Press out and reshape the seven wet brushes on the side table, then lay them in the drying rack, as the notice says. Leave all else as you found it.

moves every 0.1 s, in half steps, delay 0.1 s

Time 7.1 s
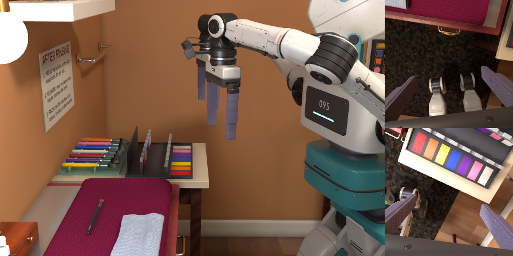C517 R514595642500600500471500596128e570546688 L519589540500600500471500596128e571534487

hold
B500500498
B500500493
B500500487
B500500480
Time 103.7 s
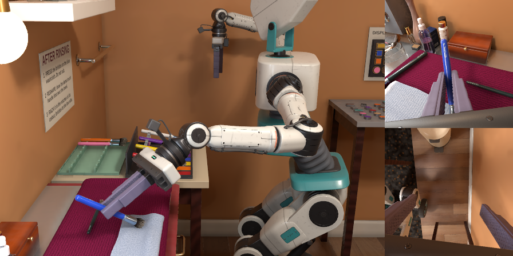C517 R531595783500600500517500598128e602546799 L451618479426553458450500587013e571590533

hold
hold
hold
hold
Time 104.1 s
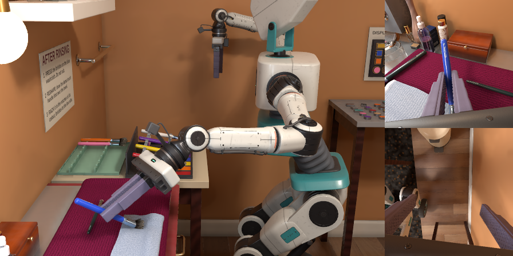C517 R531595783500600500517500598128e602546799 L451619479426553458450500587013e571590533

hold
hold
hold
hold
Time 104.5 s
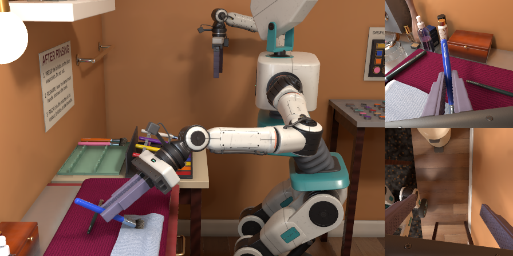C517 R531595783500600500517500598128e602546799 L451619479426553458450500587013e571590533

hold
hold
hold
hold
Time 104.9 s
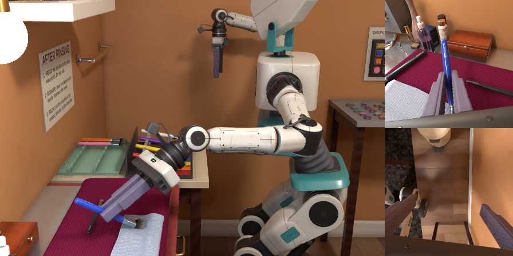C517 R531595783500600500517500598128e602546799 L451619479426553458450500587013e571590533

hold
hold
hold
hold
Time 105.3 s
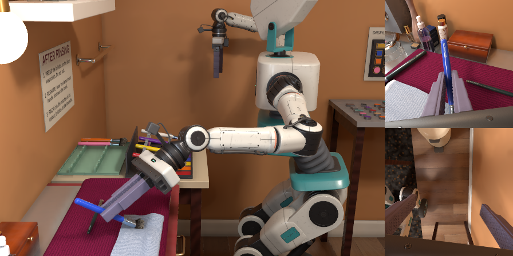C517 R531595783500600500517500598128e602546799 L451619479426553458450500587013e571590533

hold
hold
hold
hold
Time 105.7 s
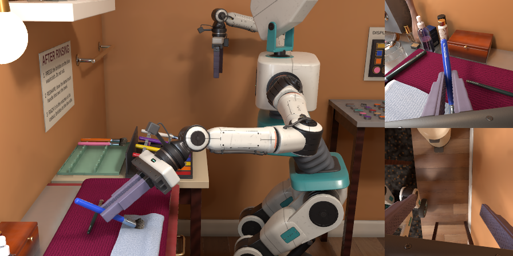C517 R531595783500600500517500598128e602546799 L451619479426553458450500587013e571590533

hold
hold
hold
hold
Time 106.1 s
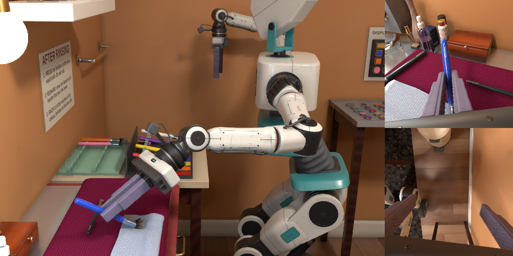C517 R531595783500600500517500598128e602546799 L451619479426553458450500587013e571590533

hold
hold
hold
hold
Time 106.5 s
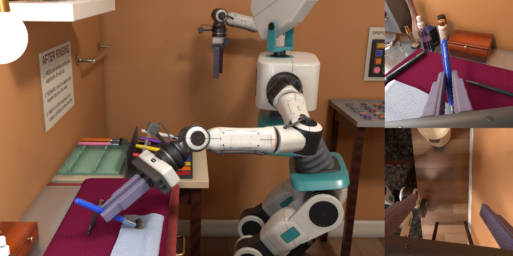C517 R531595783500600500517500598128e602546799 L451619479426553458450500587013e571590533

hold
hold
hold
hold
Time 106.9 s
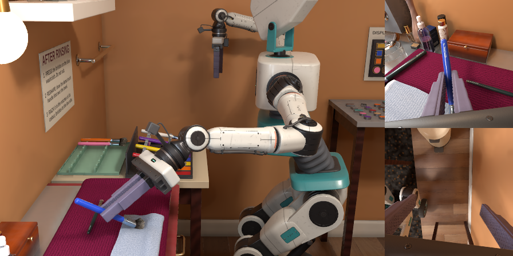C517 R531595783500600500517500598128e602546799 L451619479426553458450500587013e571590533

hold
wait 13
L500478500
L500456500
L501448506500502500500e494502501
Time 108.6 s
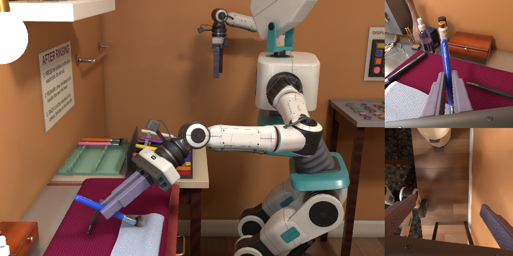C517 R531595783500600500517500598128e602546799 L451615478426553458450500587013e571589533

L502450517500504500500
L507470541500508500500
L511490568498516501500
L515502591498522501500e540528505
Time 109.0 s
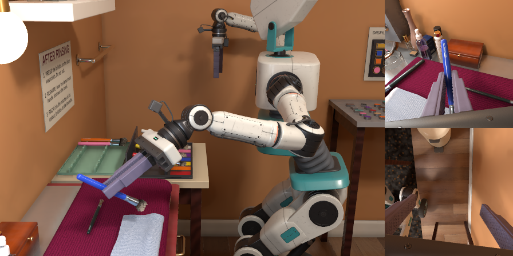C517 R531595783500600500517500598128e602546799 L452607485424553462455500589013e572590533

L516508606500524500500e539532508
L516510610502526499500e533530508
L518510611502528499500e531526509
L519508613502528499500e531522509
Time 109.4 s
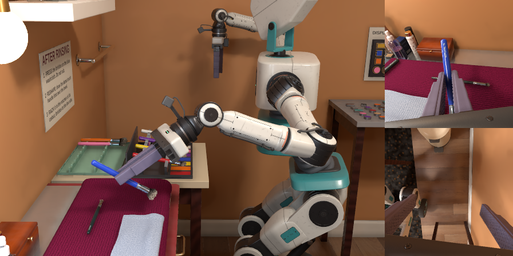C517 R531595783500600500517500598128e602546799 L456609508419553476472501596013e580597534

L518508611502526499500e529516508
L517510608502526499500e526514507
L516512601500524500500e521512507
L509518582500520500500e513506505
